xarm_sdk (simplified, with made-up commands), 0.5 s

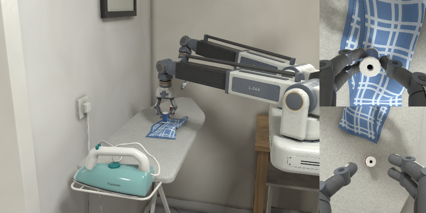R 631 -433 1043, 13 45 -88, 95 19 24, 45, tips 0 -32 146, 12 31 147, -12 30 147. L 632 -220 942, 1 -10 -99, -100 -1 -1, 21, tips 0 18 145, 12 -19 147, -12 -21 146. Camera 209 1355 1451, 27 -92 -28, -96 -28 0
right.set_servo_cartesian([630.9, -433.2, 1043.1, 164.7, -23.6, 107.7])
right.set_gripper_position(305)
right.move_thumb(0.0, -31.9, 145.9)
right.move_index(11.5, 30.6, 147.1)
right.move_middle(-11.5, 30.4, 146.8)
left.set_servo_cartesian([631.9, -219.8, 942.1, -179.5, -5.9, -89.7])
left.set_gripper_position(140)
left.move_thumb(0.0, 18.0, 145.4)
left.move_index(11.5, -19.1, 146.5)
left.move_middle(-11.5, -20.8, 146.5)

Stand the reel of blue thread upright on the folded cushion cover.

right.set_servo_cartesian([631.0, -433.2, 1043.0, 164.7, -23.6, 107.7])
right.set_gripper_position(306)
right.move_thumb(0.0, -32.0, 145.9)
right.move_index(11.5, 30.7, 147.0)
right.move_middle(-11.5, 30.5, 146.7)
left.set_servo_cartesian([628.2, -220.1, 922.2, -179.6, -5.9, -89.7])
left.set_gripper_position(42)
left.move_thumb(0.0, 12.0, 143.4)
left.move_index(11.5, -14.1, 144.5)
left.move_middle(-11.5, -13.8, 144.5)
